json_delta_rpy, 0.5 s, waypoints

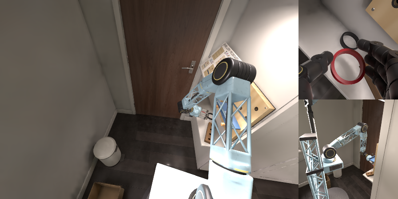R 761 -63 95, 43 -72 -54, -62 -68 40, 61, tips 0 -42 177, 30 25 179, 0 43 178, -30 47 180. Base. Camera 17 227 939, 66 20 -73, 29 -96 0

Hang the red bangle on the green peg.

{"arm": {"position": {"x": -43.3, "y": 20.4, "z": 86.5}, "rotation": {"roll": -12.2, "pitch": 22.4, "yaw": 20.1}, "grip": 0.31, "thumb": {"thumb_x": 0.0, "thumb_y": 10.0, "thumb_z": -1.3}, "index": {"index_x": 0.0, "index_y": -0.1, "index_z": 0.1}, "middle": {"middle_x": 0.0, "middle_y": -0.7, "middle_z": -0.1}, "ring": {"ring_x": 0.0, "ring_y": -17.4, "ring_z": -2.4}}}
